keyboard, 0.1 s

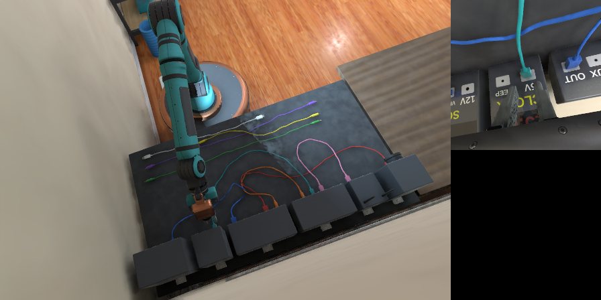R -169 1054 153, 23 64 -73, 96 0 30, 25. Camera 1133, -10 92 38, 99 11 0

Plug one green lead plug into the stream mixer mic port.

> a13 r3 w11 e4
